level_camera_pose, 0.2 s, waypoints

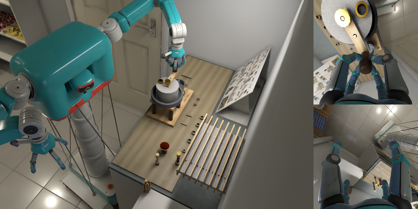R -384 907 525, 0 100 0, 61 0 79, 126, tips 0 -73 123, 72 0 123, 0 72 123, -72 0 123. L 108 986 1121, 0 100 0, -99 0 10, 23, tips 0 18 122, 18 0 123, 0 -18 122, -18 0 123. Base. Camera 1279, 1 76 65, 100 -1 0
R404727381500600500561500579126t500500500i500500500m500500500r500500500 L527747530500600500401500510023t500500500i500500500m500500500r500500500 B500500500

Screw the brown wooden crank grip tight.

L527747530501600500417501556008t500485492i475500486m501522487r523500487
